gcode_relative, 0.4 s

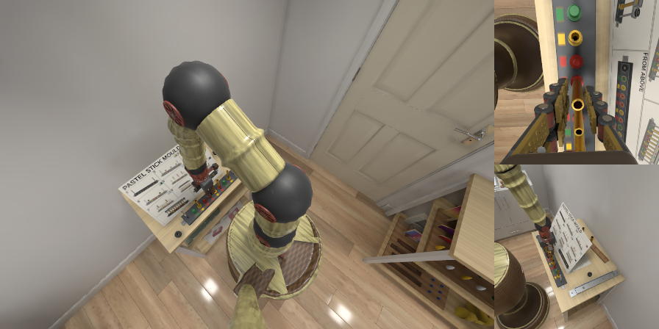R 401 19 886, 1 2 -100, 100 1 1, 22. Base. Camera 21 142 1755, 34 -38 -86, -75 -67 0

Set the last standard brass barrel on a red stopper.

G91 G1 X1.0 Y-0.4 Z13.1 A0.0 B0.0 C0.0 S30.8
